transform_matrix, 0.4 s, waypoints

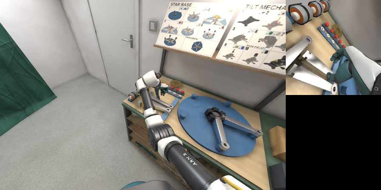R 640 -283 106, -19 -17 -97, 66 -75 0, 39, tips 15 20 124, 24 73 125, 7 74 125, -10 40 66, -22 39 59. Base. Head -13 35. Camera 140 -22 608, 72 -18 -67, -22 -98 3
matrix: 0.726 0.661 -0.192 0.640 0.638 -0.751 -0.173 -0.283 -0.258 0.003 -0.966 0.106; gripper: 0.039; thumb: 0.015 0.020 0.124; index: 0.024 0.073 0.125; middle: 0.007 0.074 0.125; ring: -0.010 0.040 0.066; little: -0.022 0.039 0.059
base: 0.000 0.000 0.000
head: -0.222 0.614

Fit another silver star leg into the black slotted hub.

matrix: 0.721 0.667 -0.190 0.639 0.644 -0.745 -0.174 -0.281 -0.257 0.003 -0.966 0.046; thumb: 0.015 0.019 0.124; index: 0.023 0.074 0.125; middle: 0.006 0.075 0.125; ring: -0.010 0.041 0.066; little: -0.021 0.039 0.059
